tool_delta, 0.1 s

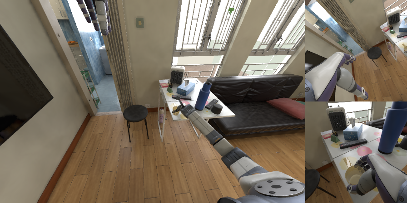R 199 574 638, -45 77 46, 71 0 71, 58, tips 15 8 125, 21 80 126, 3 80 126, -13 75 121, -28 76 109. L -124 9 330, 0 100 0, 30 0 -95, 96, tips 15 12 123, 21 -106 124, 4 -106 125, -13 -107 122, -28 -104 102. Camera 1358, 0 61 79, 100 0 0

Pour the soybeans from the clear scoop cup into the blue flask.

R500500500500500500524t500491500i500514500m500514500r500517501l500519498 L500500500
